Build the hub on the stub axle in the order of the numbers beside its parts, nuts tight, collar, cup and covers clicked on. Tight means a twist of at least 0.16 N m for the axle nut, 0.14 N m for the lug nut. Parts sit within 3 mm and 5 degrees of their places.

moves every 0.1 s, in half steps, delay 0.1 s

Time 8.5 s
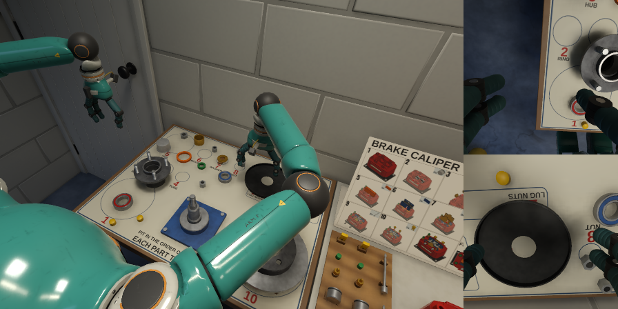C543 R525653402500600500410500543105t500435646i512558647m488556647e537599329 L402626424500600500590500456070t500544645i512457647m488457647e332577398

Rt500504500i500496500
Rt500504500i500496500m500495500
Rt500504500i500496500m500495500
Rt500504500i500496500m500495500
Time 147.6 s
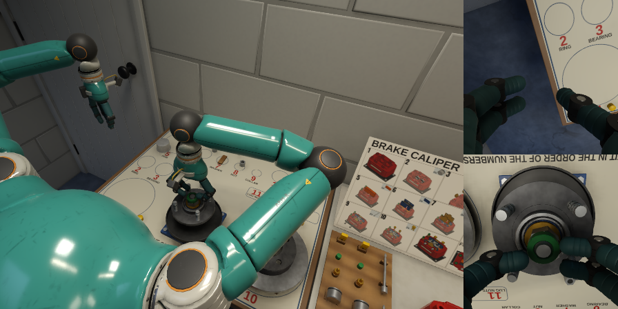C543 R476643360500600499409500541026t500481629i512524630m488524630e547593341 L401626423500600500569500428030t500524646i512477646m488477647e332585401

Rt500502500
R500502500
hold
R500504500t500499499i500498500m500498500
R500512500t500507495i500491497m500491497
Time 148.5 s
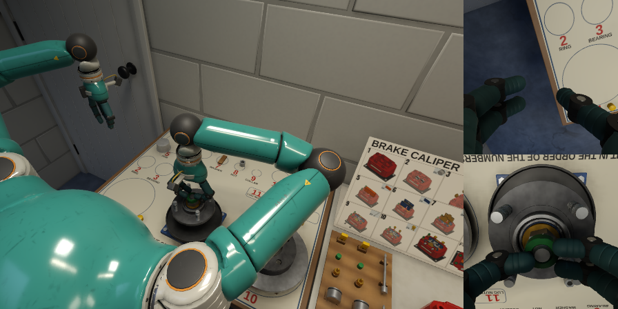C543 R476645360499600500409499541015t500486626i512518628m488519631e548594341 L401626423500600500569500428030t500524646i512477646m488477647e332585401

Ri500498503m500503500
Ri500498503
Rt500499502i500501502m500496498
hold
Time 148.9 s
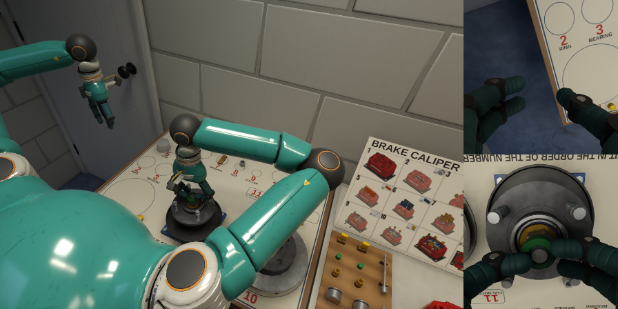C543 R475645361499600500409499541018t500484626i512516627m488522631e547595342 L401626423500600500569500428030t500524646i512477646m488477647e332585401

Rt500499503
hold
R505522497
R505526497
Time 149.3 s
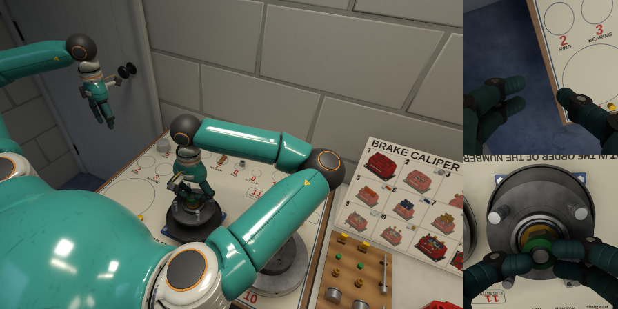C543 R475645361499600500409499541016t500485625i512517626m488518629e547595342 L401626423500600500569500428030t500524646i512477646m488477647e332585401

R505526497499500498500
hold
hold
R504506498
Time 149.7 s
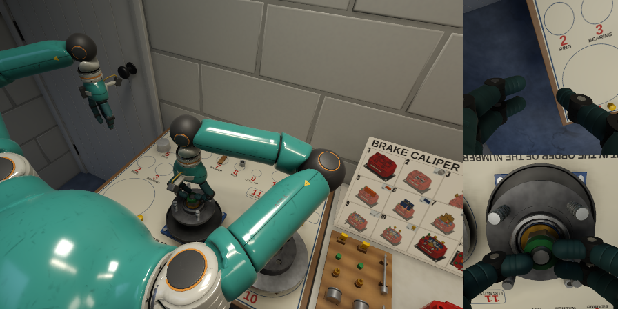C543 R475646361499600500409499541016t500485624i512517626m488519630e548595341 L401626423500600500569500428030t500524646i512477646m488477647e332585401

R503486496
R503468496e499474494 Le500500500
R501454497t500501500i500498501m500497499
R500452500t500502499m500497500
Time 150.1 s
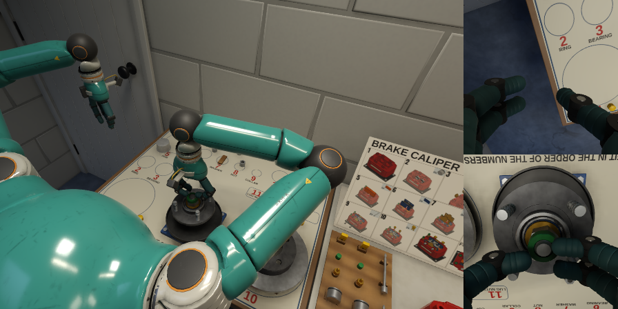C543 R476641360500600500409500541017t500483628i512517629m488518629e547592341 L401626423500600500569500428030t500524646i512477646m488477647e332585401

R500466500t500501501i500497501m500497501
R501486502t500507497i500494498m500494498
Rt500498502i500500501m500500501
R500500500t500503499i500497499m500497499
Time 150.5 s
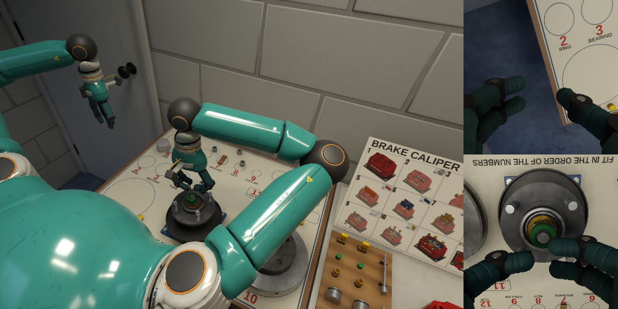C543 R476635360500600500409500541009t500487627i512513629m488514629e547588340 L401626423500600500569500428030t500524646i512477646m488477647e332585401

Rt500497503i500502502m500501502
R500498500t500498501i500501501
R500494500
R501494497 L500500500
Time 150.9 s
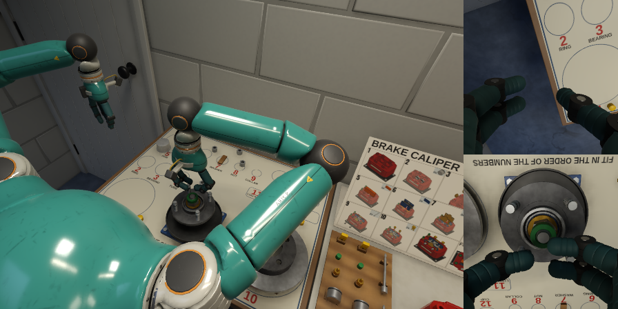C543 R476635360500600500409500541012t500485629i512514630m488514631e547588340 L401626423500600500569500428030t500524646i512477646m488477647e332585401

hold
R500500500
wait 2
Rt500497504i500504504m500504504
Rt500482514i500519513m500519513
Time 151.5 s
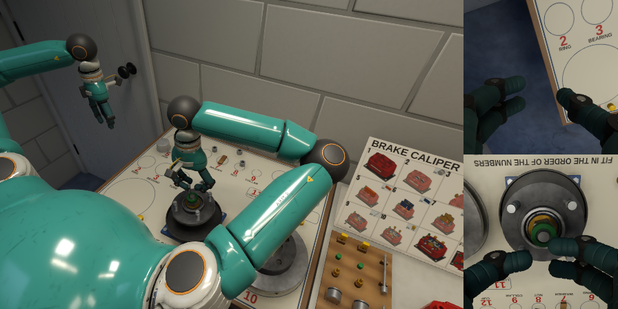C543 R476634360500600500409500541013t500484629i512514631m488514631e546587340 L401626423500600500569500428030t500524646i512477646m488477647e332585401

Rt500463518i500540518m500540518
Rt500449512i500547512m500547512
Rt500459503i500541503m500541503
Rt500474498i500525498m500525498
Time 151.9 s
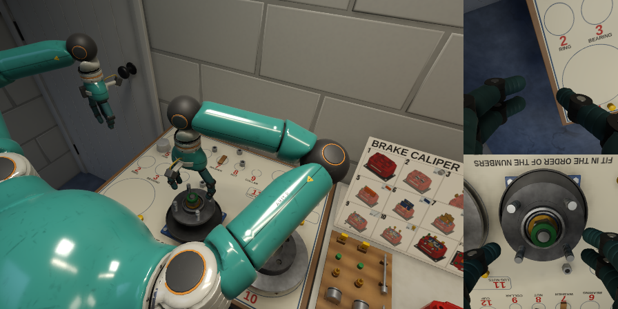C543 R476634360500600500409500541097t500442648i512556649m488556649e546588340 L401626423500600500569500428030t500524646i512477646m488477647e332585401

hold
Rt500496499
hold
B499498500
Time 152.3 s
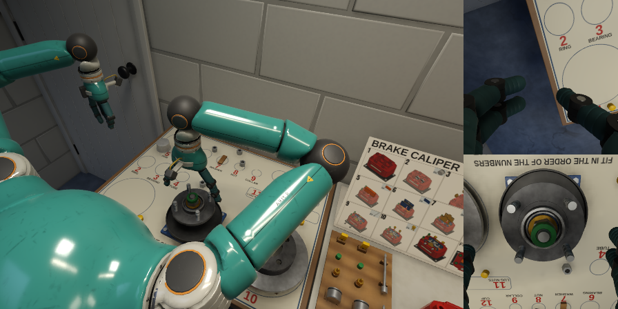C543 R476634360500600500409500541126t500425646i512574647m488574647e546588340 L401626423500600500569500428030t500524646i512477646m488477647e332585401

B495494500
B491489500
B487484500
B484479501
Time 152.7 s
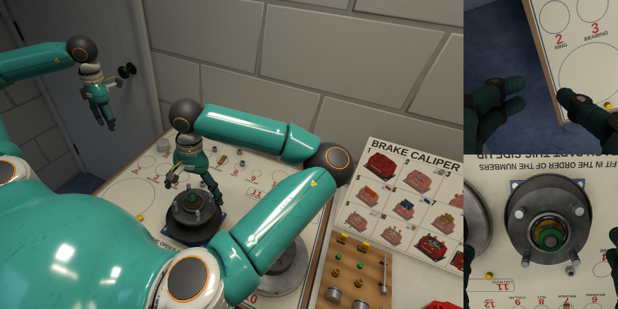C543 R478634356500600499409500541126t500425645i512574647m488574647e548588337 L403626420500600500569500428030t500524646i512477646m488477647e334585398

B481474501
B478471501
B475468501
B473466501
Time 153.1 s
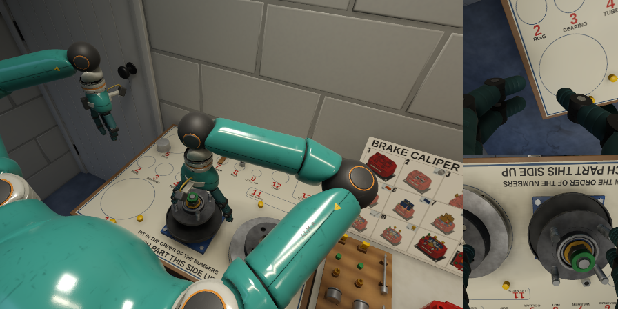C543 R484634343500600499409500541126t500425645i512574647m488574647e554588325 L409626406500600500570500428030t500524646i512477646m488477647e339585385

B473465501
B473465501
B473465500
B473466500
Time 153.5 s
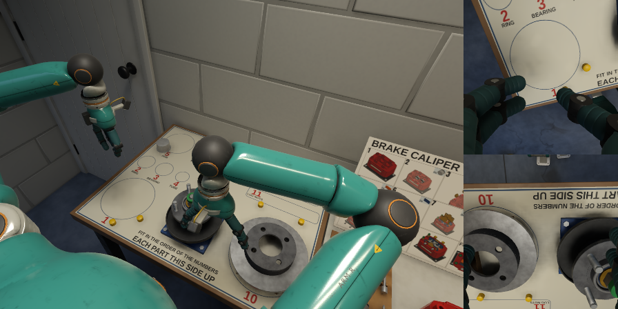C543 R493634326500600500409500541126t500425645i512574647m488574647e563588308 L418626388500600500570500428030t500524646i512477646m488477647e348585368

B475467501
B477470501
B479473501
B482477501
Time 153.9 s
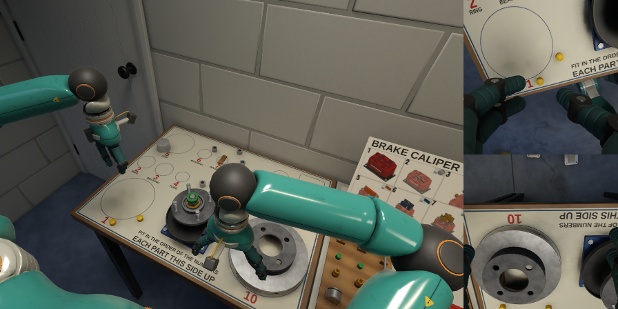C543 R501634310500600500409500540126t500425645i512574647m488574647e571588292 L426626372500600500570500428030t500524646i512477646m488477647e356585351

B486482500
B490487500
B494492500
hold
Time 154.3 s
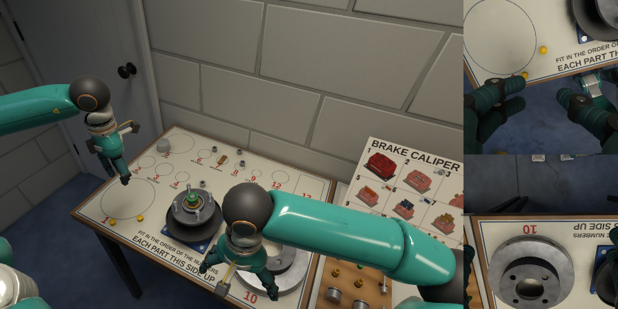C543 R505634302500600500408500540126t500425645i512574647m488574647e576588282 L429626364500600500570500428030t500524646i512477646m488477647e361585341

hold
hold
R505500502501502502500t500509500i500492500m500491500 L528500502495502496500
R512500501503504505500t500512500i500488500m500488500 L560498499490506489500
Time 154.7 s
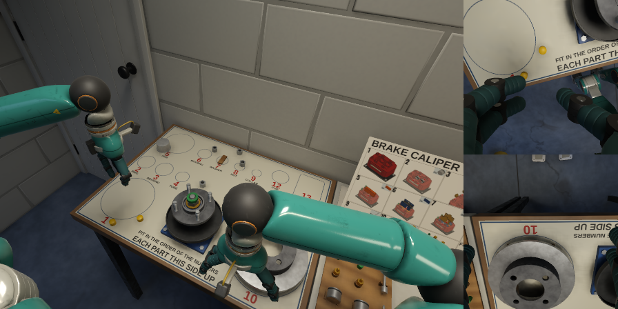C543 R505634301500600500409500540126t500425646i512574647m488574647e576588282 L430626364500600499570500428030t500524646i512477646m488477647e361585341

R517500503505506509500t500511500i500489500 L589500499484508486500
R521500505505508511500t500509499i500490499m500491499 L606500502480510483500
R524500508505510511500t500507499i500489499m500490499 L615500502478510480500
R526500507506512512500t500506500i500489500m500489500 L617500501477510481500e582510541
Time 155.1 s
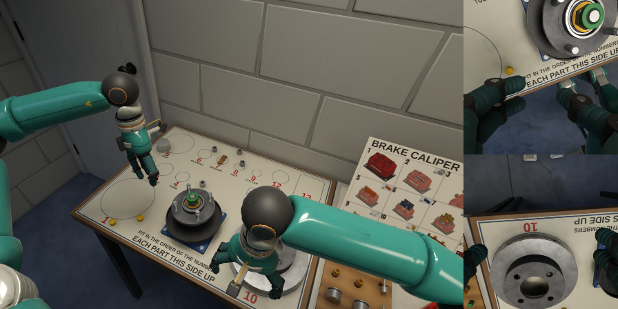C543 R509634302493600503411493545103t500439646i512559647m488559647e581589276 L451626364511598486564482425030t500524646i512477646m488477647e373587349

R530502507508514516500t500506500i500488500m500489500 L617500501477510481500e588508536
R533502508511514517500t500507500i500487500m500488500 L617500501477510482500
R535500507511516517500t500507500i500488500m500488500 L617502501477510482500
R536500509512516519500t500508500i500488500m500488500 L617504501477510481500
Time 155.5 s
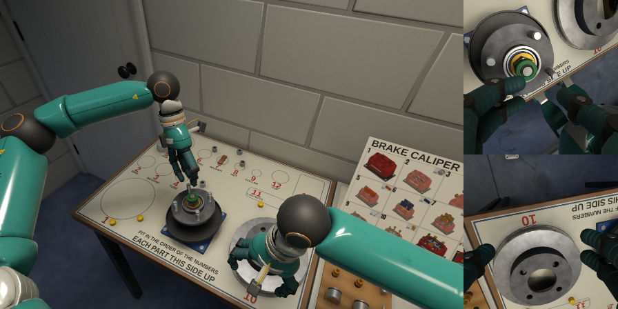C543 R515634304484598510417481552084t500446646i512546647m488548647e588593264 L474626363521593470556463426030t500524646i512477646m488477647e393589358

R536502509514516518500t500508500i500488500m500488500 L614516502477510482500
R538500508514516515500t500509500i500488500m500488500 L611532502478510484500
R539502509514518515500t500509500i500488500m500488500 L597560500480508488500
R537502510515516517500t500510500i500495500m500489500 L580582502483506489500
